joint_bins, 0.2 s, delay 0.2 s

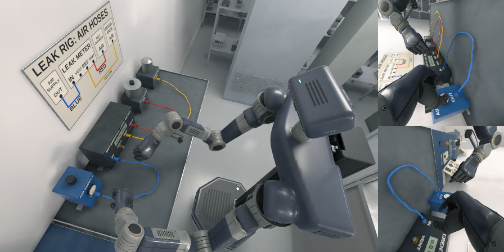R joints -22 42 1 84 23 -73 -84, 604 67 148, 74 4 -67, -6 100 0, 14, tips 15 26 125, 15 68 126, 6 43 72, -10 39 64, -22 40 58. L joints 41 46 -23 82 66 -87 -107, 604 281 146, 73 -1 -69, 1 100 0, 15, tips 15 -26 124, 15 -68 126, 7 -44 72, -10 -42 64, -22 -40 58. Torso joints 572. Base. Camera 340 411 943, 7 -58 -81, -97 -24 9

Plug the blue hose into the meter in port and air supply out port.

128 128 128 129 128 127 129 38 128 128 128 128 128 128 128 128 129 128 128 128 128 128 128 129 128 128 129 128 127 128 39 128 128 128 128 128 128 127 128 129 128 129 129 128 129 129 128 128 128 128
